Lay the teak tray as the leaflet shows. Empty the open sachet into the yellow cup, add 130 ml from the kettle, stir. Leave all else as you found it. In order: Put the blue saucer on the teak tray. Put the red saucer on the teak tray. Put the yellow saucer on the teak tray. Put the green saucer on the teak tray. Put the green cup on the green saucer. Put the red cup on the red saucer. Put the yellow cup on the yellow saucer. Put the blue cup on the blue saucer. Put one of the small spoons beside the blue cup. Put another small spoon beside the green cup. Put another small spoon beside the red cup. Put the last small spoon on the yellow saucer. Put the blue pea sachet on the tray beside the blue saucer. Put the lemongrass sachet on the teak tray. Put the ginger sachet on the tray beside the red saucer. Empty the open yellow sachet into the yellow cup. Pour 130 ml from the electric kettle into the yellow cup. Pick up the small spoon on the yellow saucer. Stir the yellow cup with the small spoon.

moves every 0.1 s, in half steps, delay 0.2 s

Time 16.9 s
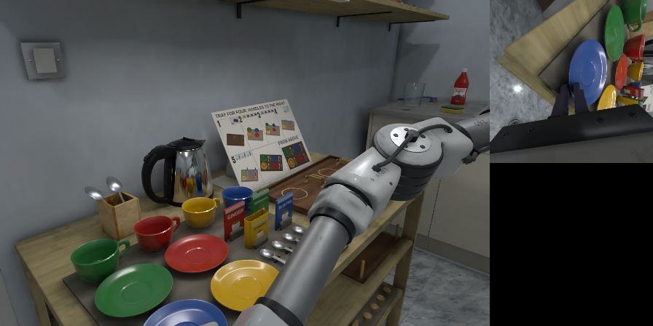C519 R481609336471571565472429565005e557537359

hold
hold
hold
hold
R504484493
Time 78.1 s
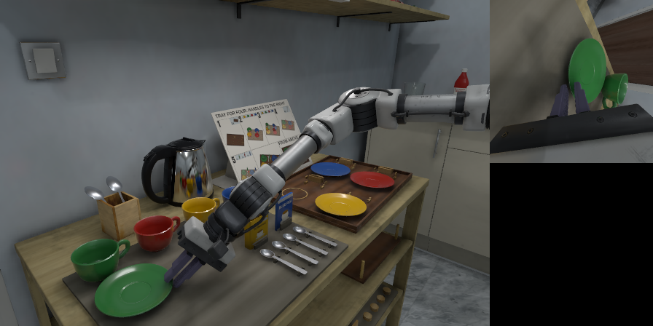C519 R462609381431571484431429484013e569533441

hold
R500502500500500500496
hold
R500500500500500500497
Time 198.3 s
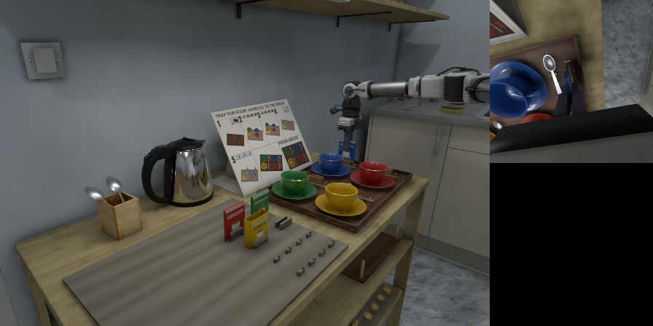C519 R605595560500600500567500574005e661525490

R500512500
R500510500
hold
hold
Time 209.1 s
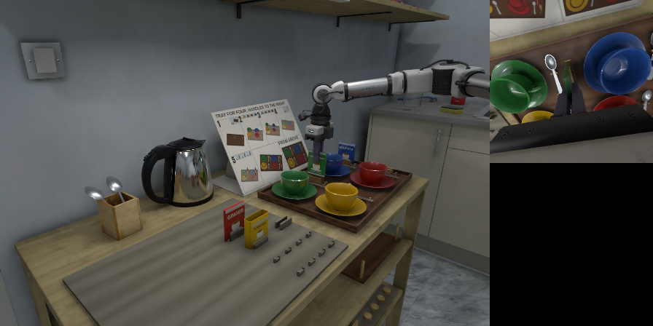C519 R564592514500600500567500574005e650519490

R500512500
R501512498
R500512500
R500510500
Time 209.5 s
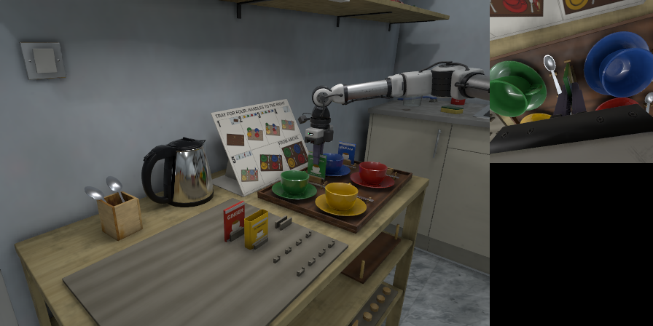C519 R564594514500600500567500574005e650521490

R500510500
R500510500
R500510500
hold
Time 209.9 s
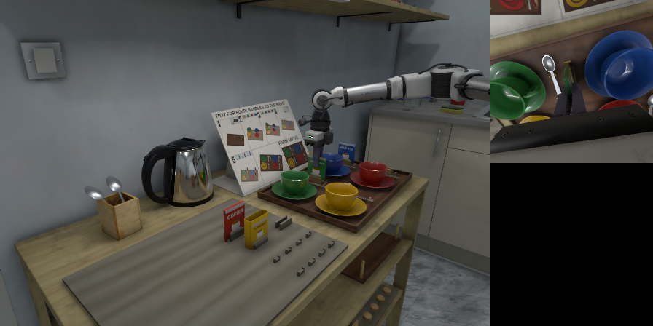C519 R564596514500600500567500574005e650522490

hold
hold
R500500500500500500519
hold
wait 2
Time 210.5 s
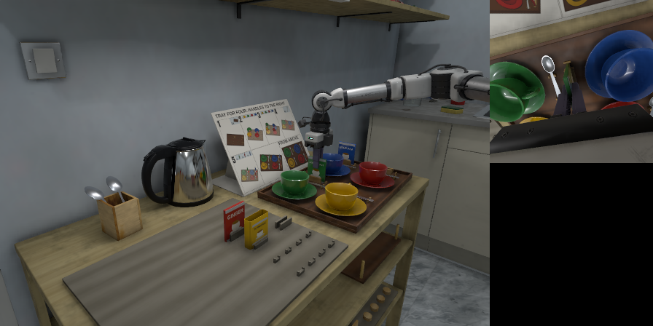C519 R564597514500600500567500574005e650522490

hold
hold
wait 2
R500480500
R500458500
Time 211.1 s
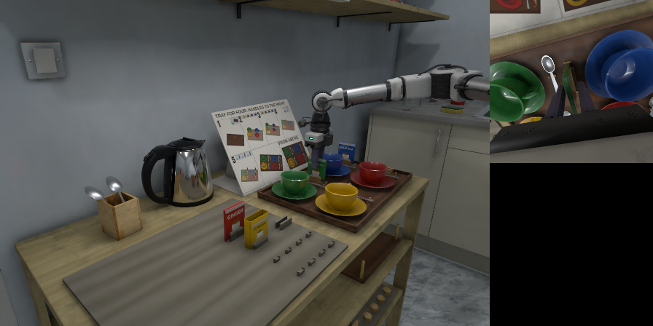C519 R564597514500600500567500574024e650522490

R500430500500496500500
R497418494500490500506
R472436465500476500500
R446466434500460500500
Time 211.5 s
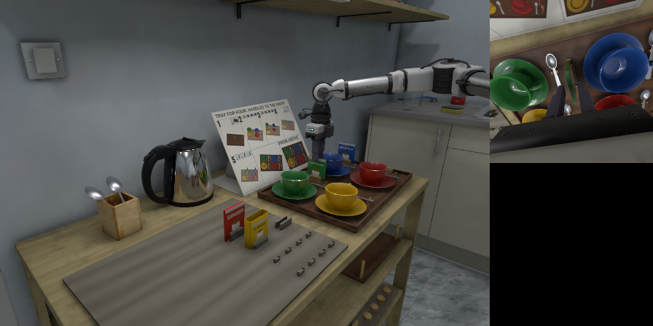C519 R564588514500600500566500575024e650519490

R429490412501452498500
R427496411501452498500
R428500409500454500500
R427500411499454502500
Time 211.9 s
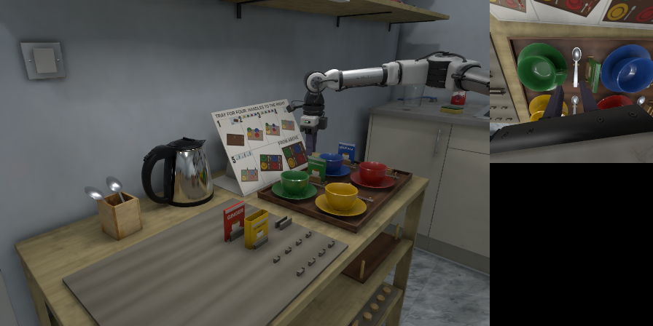C519 R553581501500600500544500590030e644514489

R427500411500454500500
R428500409500454500500
R428500409500454500500
R427500411499454502500
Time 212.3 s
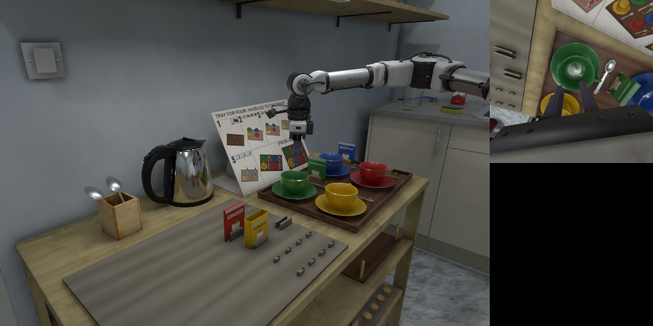C519 R539581483500600500512500599030e630514486

R427500411500454500500
R427500411500454500500
R428500409500454500500
R428500409499454502500
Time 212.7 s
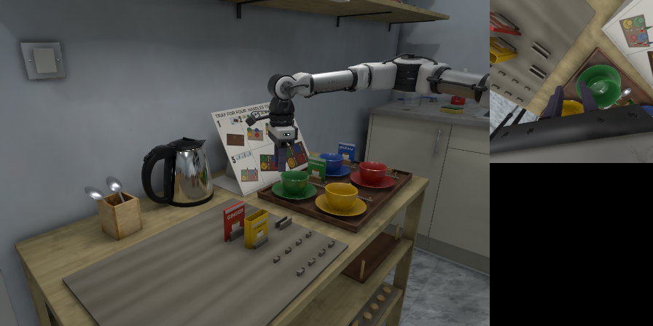C519 R524581465500600500480500598030e615515480

R428500409499454502500
R429500412500454500500
R431504416500454500500
R438506424500458500500
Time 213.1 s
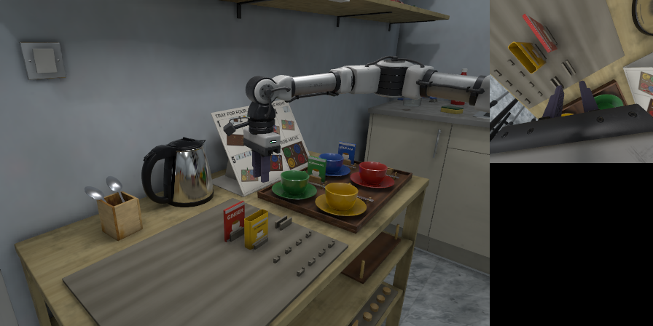C519 R509581446500600500449500586030e599517469

R454510443499466502500
R470512464499474502500
R485510482501486503500
hold
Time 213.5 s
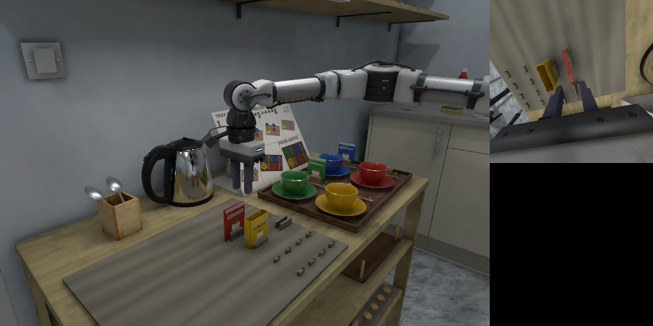C519 R498582432501600500428501569030e586519456

hold
R501500503500500500500
hold
R500500500
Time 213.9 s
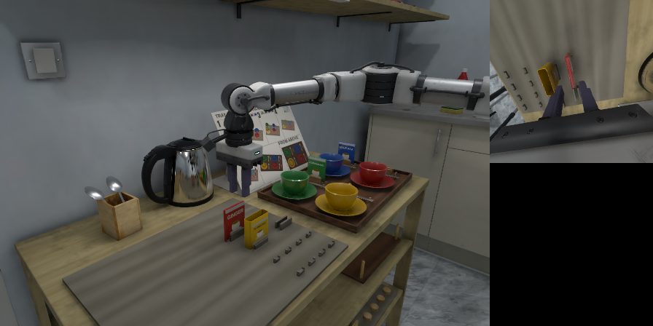C519 R497583431500600500425500566030e584519454

hold
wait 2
R492512493
R486524487500502500500
R484538484500504500500
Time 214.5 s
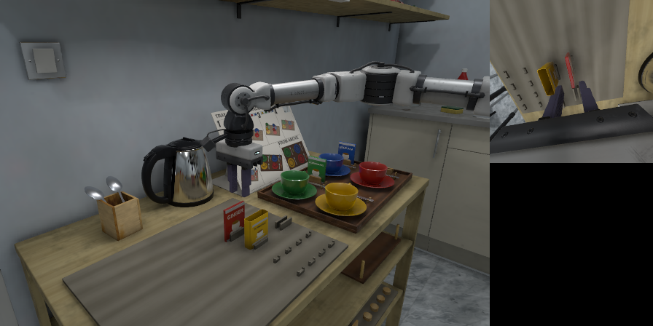C519 R497583431500600500425500566030e584519454

R486542487500504500500
R492546490
R497546498
R500542500
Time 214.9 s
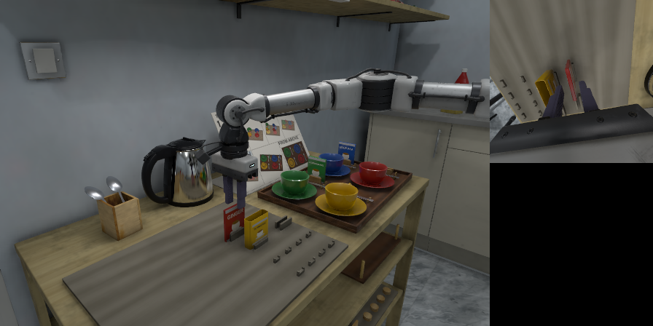C519 R494591428500600500426500568030e581523450

R500532500
R500518500
R500506500
hold
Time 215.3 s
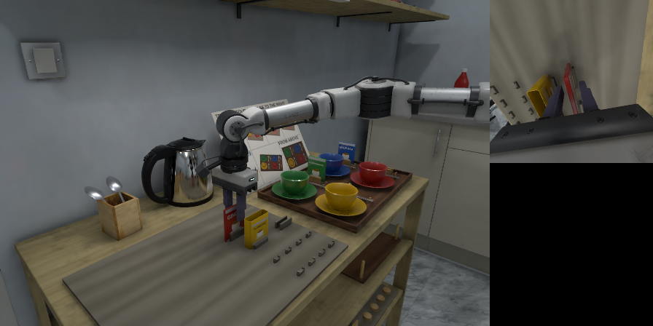C519 R494598428500600500426500568030e581527449

R500500500500500500470
hold
hold
hold
hold
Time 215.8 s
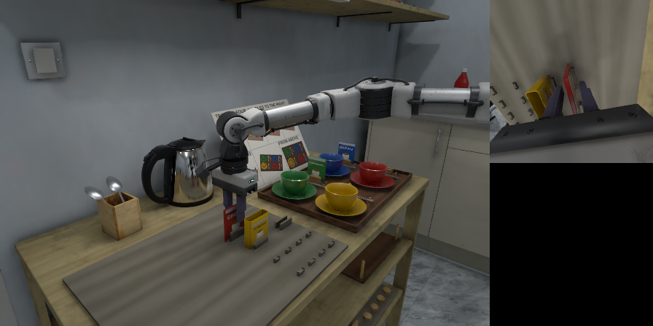C519 R494599428500600500426500568025e581528449

hold
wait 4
R500480500
R500458500
R503436502500502500500
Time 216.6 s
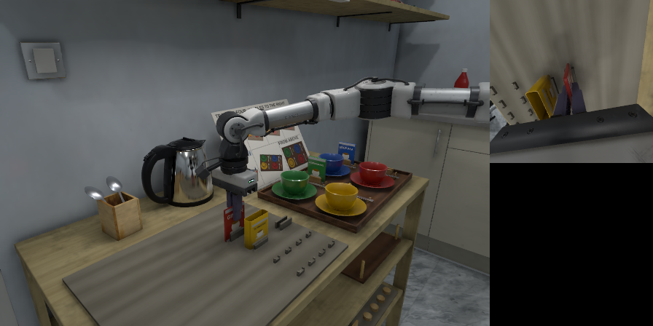C519 R494599428500600500426500568005e581528449

R509426505500504500500
R519412516500510500500
R533406526498514499500
R553414540499520497500
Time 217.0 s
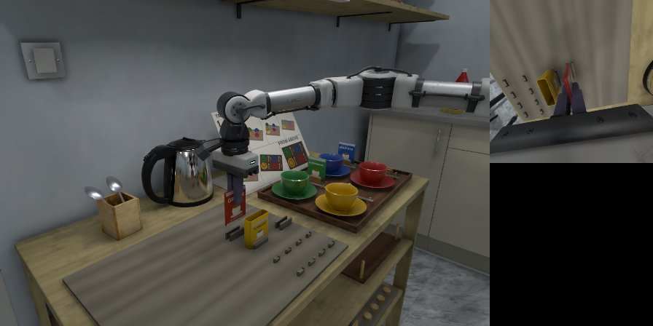C519 R495585429499600500428499569005e582522451

R569430552501524498500e564462565
R584454563500528500500e578472576
R592472568498530499500e587482577
R595488572499530497500e593488571
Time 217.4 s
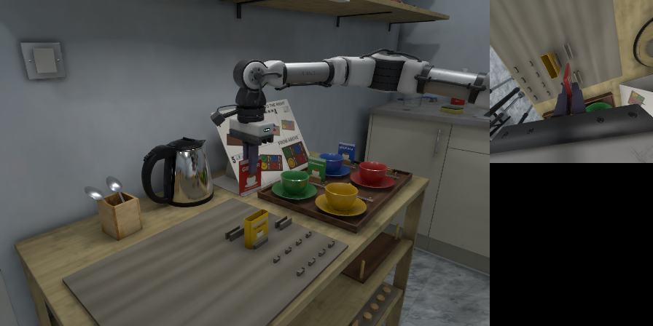C519 R506569437499600500439499579005e591512461

R595496572499528497500
R597500573501528498500
R597502573500530500500
R597502573500530500500
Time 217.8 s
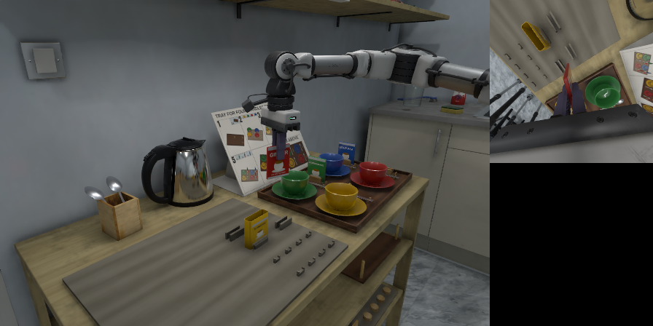C519 R525566451500600500456500590005e609509476

R595502572498528499500
R595500572499528497500
R596500570499528497500
R596500570500528500500
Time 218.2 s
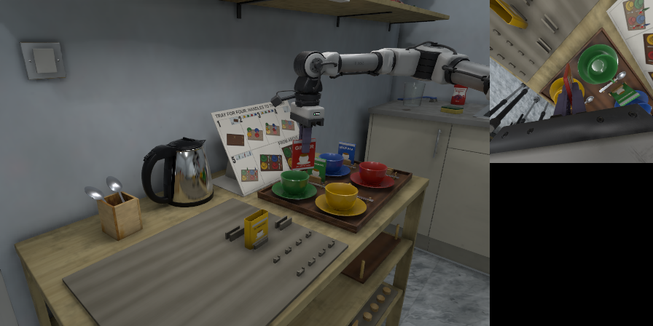C519 R544567466499600500475500597005e630508485

R596502570500528500500
R595502572500530500500
R595500572499530497500
R595500572501528498500e589504494
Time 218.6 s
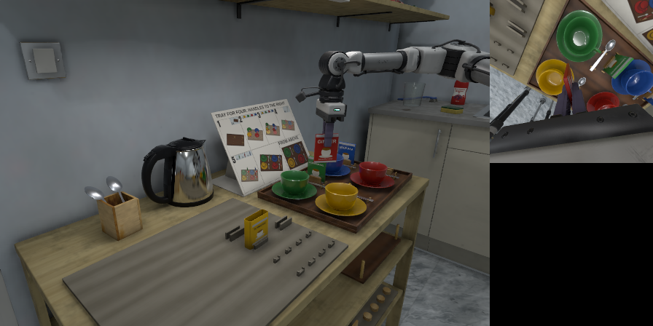C519 R564567480499600500495500600005e652507489

R593500571501528498500
R593500571500528500500
R595500572500528500500
R596500570500528500500
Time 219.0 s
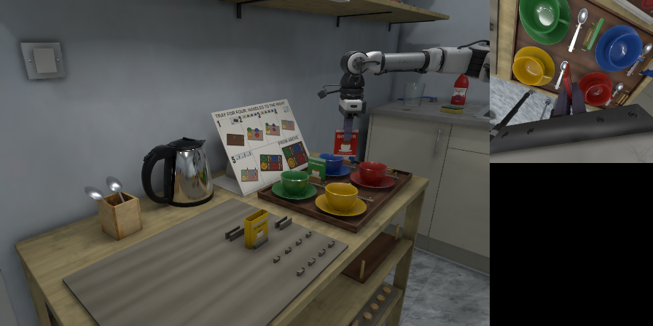C519 R583567495500600500515500599005e671507488

R596500570500528500500
R593500571500528500500
R593504571501530498500
R593514571501530498500
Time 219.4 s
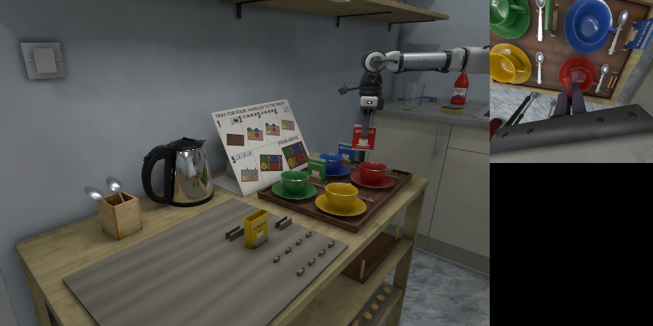C519 R602567509499600500535500594005e687507483

R591526567500528500500
R584546563500526500500
R575564558500526500500
R561578547500524500500
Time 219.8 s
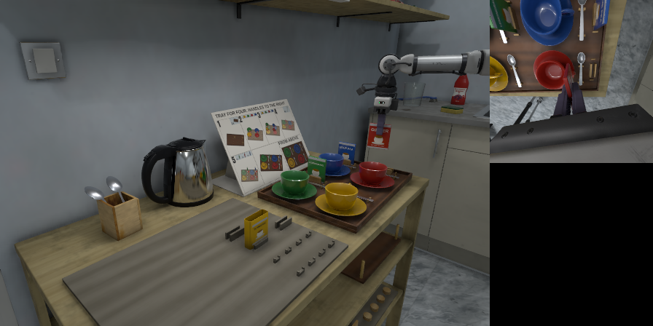C519 R621570523499600500553501585005e698509479

R548580537501518498500
R531568523501512498500
R518548513500508500500
R508524507
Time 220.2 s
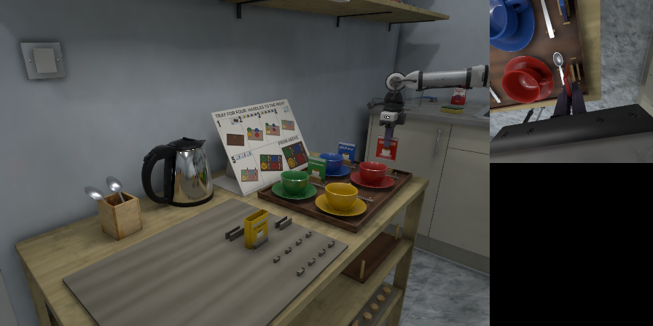C519 R633586532500600500565500576005e703516477

R503508502
hold
hold
hold
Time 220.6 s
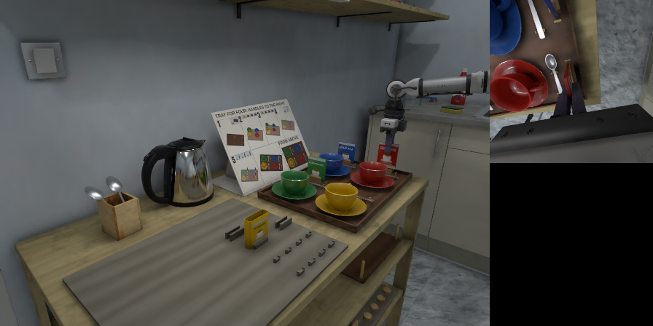C519 R635591533500600500567500574005e704520477

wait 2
R500502500
R500506500
R500510500500502500500
R499512502
R499512502
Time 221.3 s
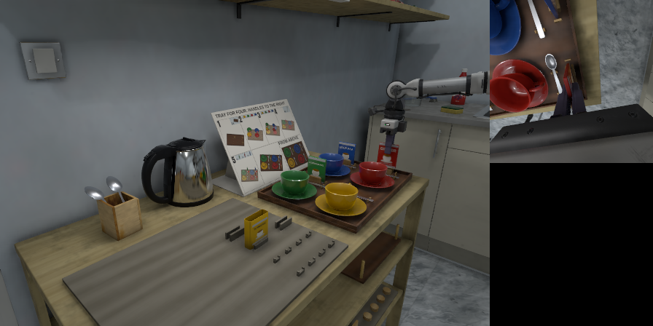C519 R635591533500600499567501574005e704520477

R500510500
R500510500
R500510500
R500512500
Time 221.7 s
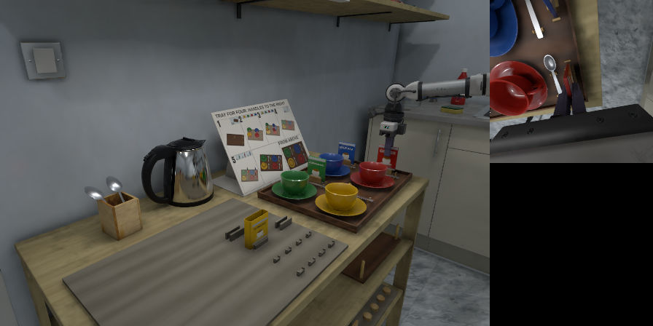C519 R635594533500600499567501574005e704521477

R500512500
R500510500
R500510500
R500508500
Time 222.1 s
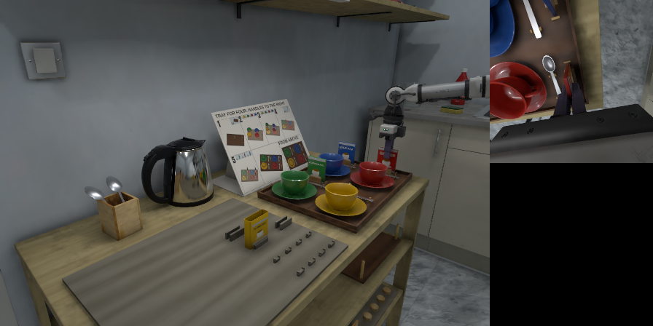C519 R635596533500600500567500574005e704522477

R500506500
hold
hold
hold
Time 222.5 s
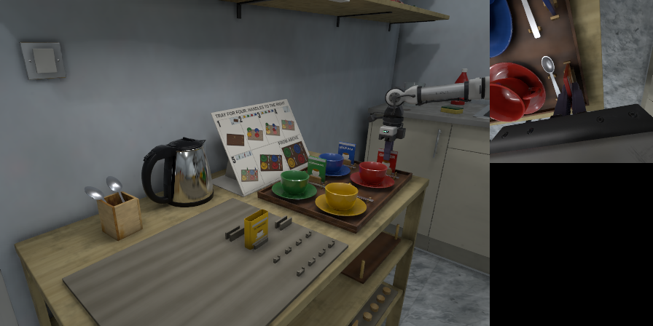C519 R635597533500600499567500574005e703523477

R498500499500500500519
hold
hold
hold
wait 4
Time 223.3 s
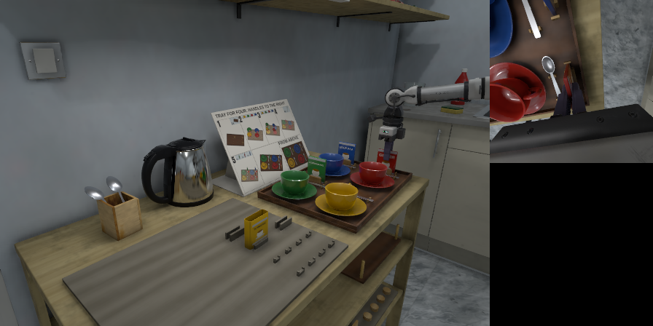C519 R634597533500600500567500574005e703523477

hold
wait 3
R502480501
R503456499
R503430499e505472496
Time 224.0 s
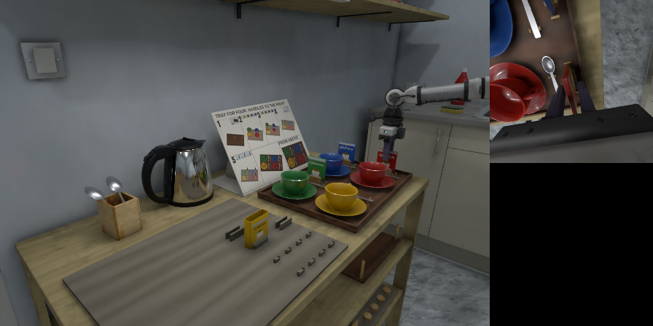C519 R634597533500600500567500574024e703523477

R500418500
R500428500
R500448500
R500474500500500500500
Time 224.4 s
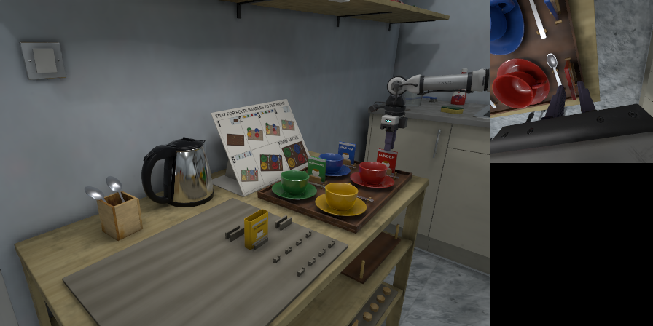C519 R635585533500600500567501574024e704518477

hold
hold
hold
B500501500
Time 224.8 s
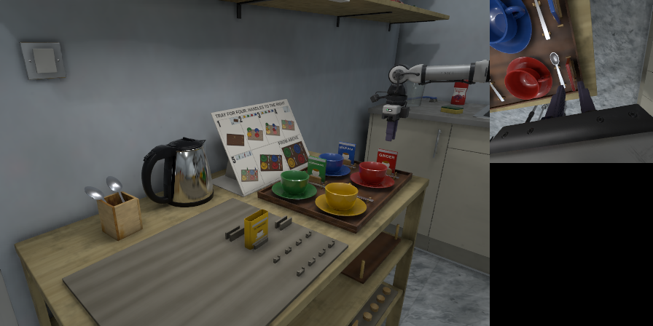C519 R635578533500600500567500574024e704514476

B499505500
B497510500
B494516500
R499498497 B493521500
B491526500
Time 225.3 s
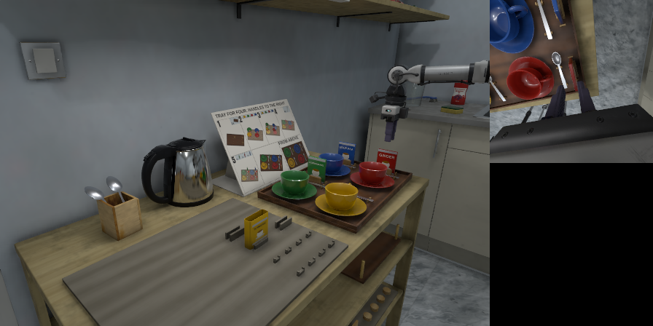C519 R633578532500600500567500574024e703514475

B490530501
B489534501
B488538501
B487541500
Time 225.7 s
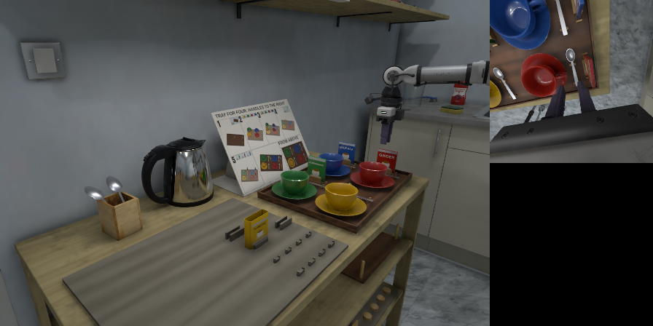C519 R625578523500600500567500574024e696514467

B486543500
B485544500
B485545501
B485546501
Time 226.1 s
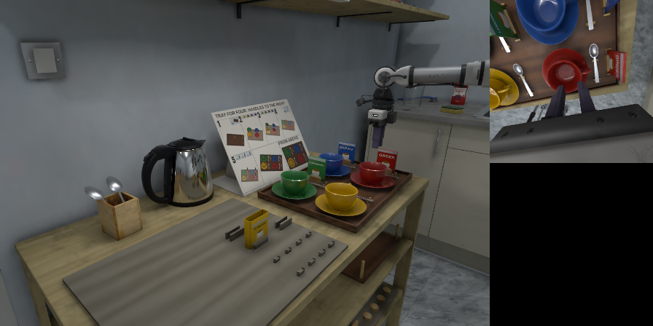C519 R612578510500600500567500574024e684514455

B485546501
B485545501
B486543501
B487540500
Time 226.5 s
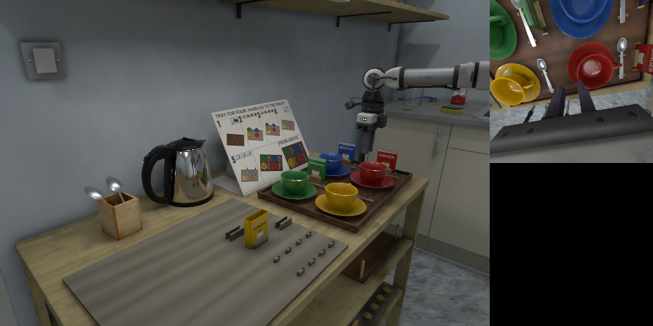C519 R598578496500600500567500574024e670514441

B488537500
B489534500
B490530501
B492525500
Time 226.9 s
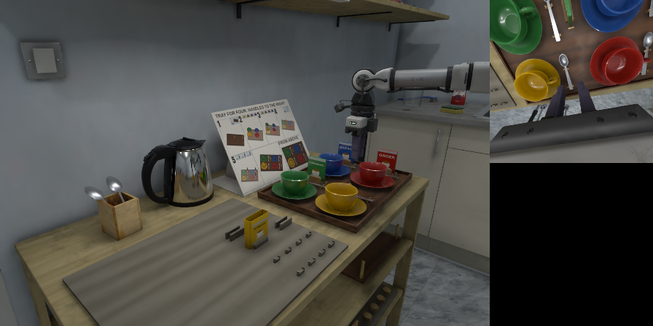C519 R587578483500600500567500574024e658514428

B493520500
B495515500
B497510501
B499505500
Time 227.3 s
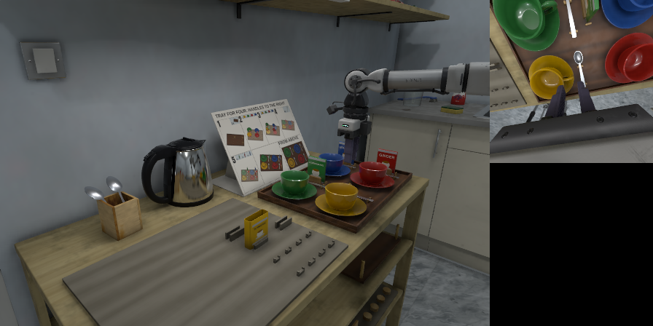C519 R579578476500600500567500574024e650514420

hold
hold
hold
hold
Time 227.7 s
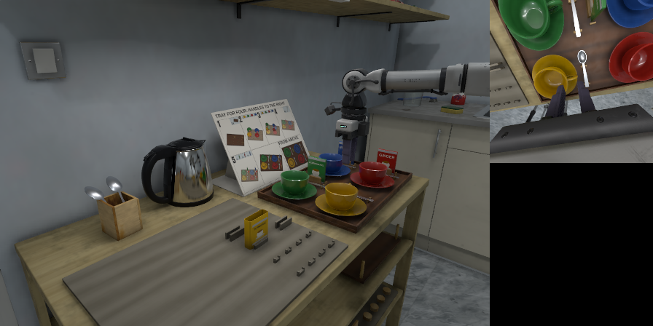C519 R578578475500600500567500574024e648514418

R483500490503490506500
R465500480508478514500
R445500468512464523500
R431498460516456528540
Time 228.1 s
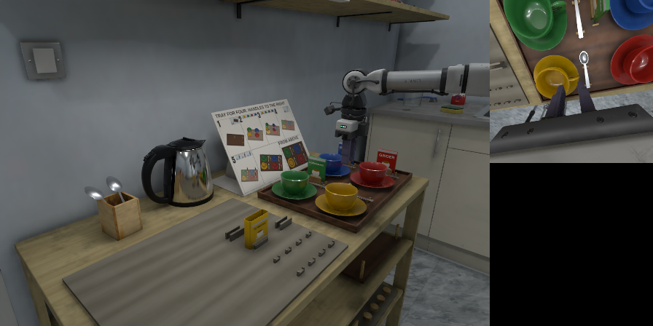C519 R576578473497600501564501577024e649514418

R422498455516452532540
R421498454515450534540
R422498452512450535540
R421498449508452535532
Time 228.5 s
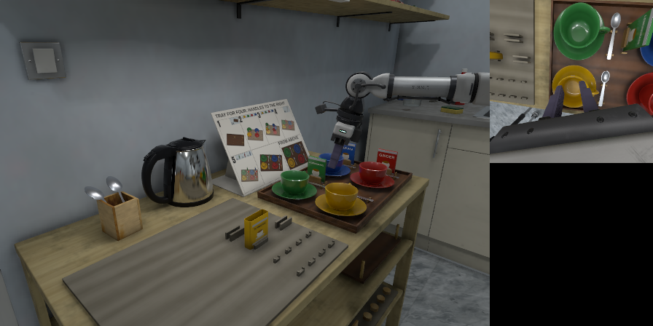C519 R562578465476597507537502593037e653520415

R420496446504452537500
R421496445501450538500
R422496443498450536500
R422494443495452536500
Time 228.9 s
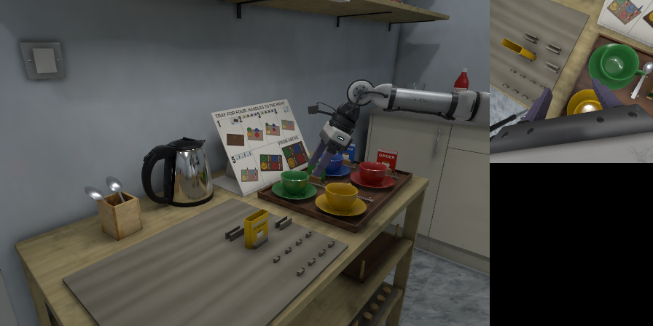C519 R546577455451587500503502600076e655532414

R425498442490452536500
R428504441489452535500
R428510441485450533500
R428518441484450532500
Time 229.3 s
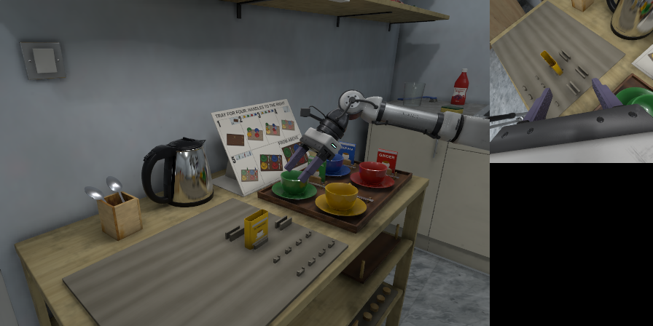C519 R530577443435572476468502595076e649546415

R432524442482452531500
R437526445481454528500
R450522455484462523500
R464518467488472516500
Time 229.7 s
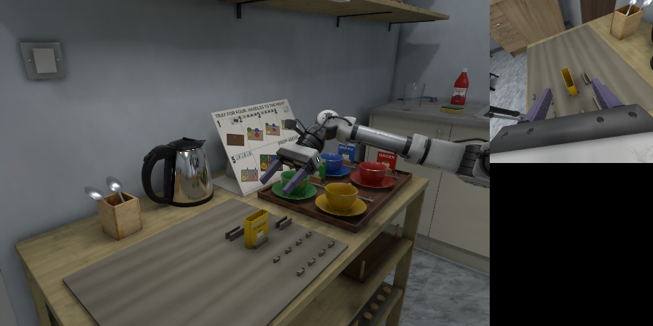C519 R516580431434553446438502578076e634560417

R482508483494486510500
R494502494
R500500500500500500500
hold
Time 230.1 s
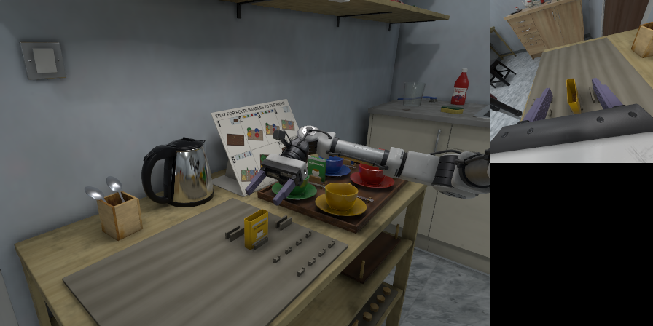C519 R510583425440542432425500566076e622567418

hold
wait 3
R499514495500502500496
R495530488
R491544481500502500500
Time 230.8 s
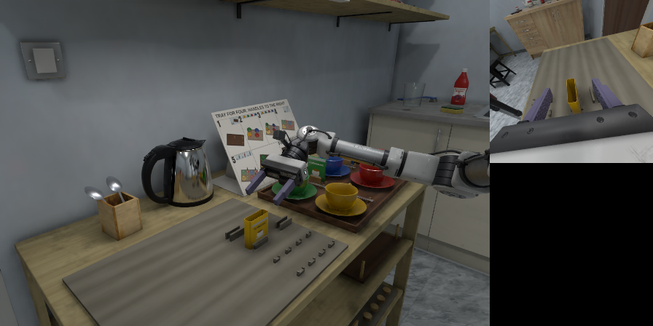C519 R510584425440542432425500566076e622567418

R485548478
R484546477500502500500
R483538478
R481536477
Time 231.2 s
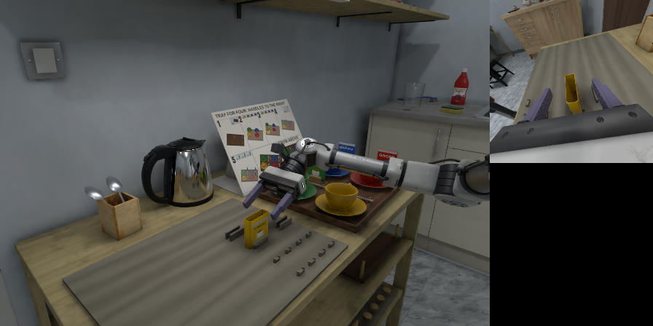C519 R508592421439542433426500567076e622571416

R479534476
R480530479500500500496
R484524484
R491514492500500500496
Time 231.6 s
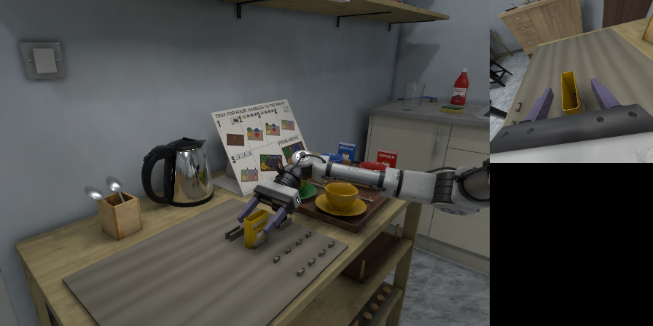C519 R504599416439542433426500568068e620575414

hold
R501500498500500500496
hold
R500500500500500500496
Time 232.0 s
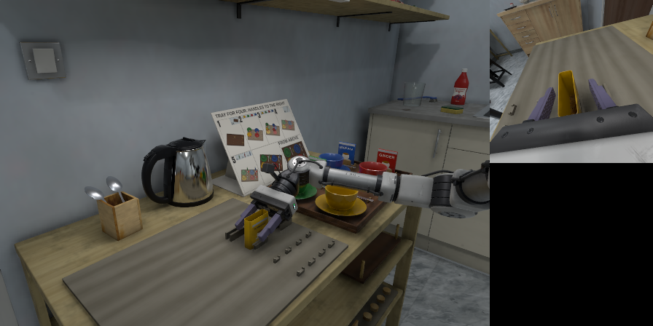C519 R502602415439542433426500568060e618577413

hold
R500500500500500500496
hold
R500500500500500500496
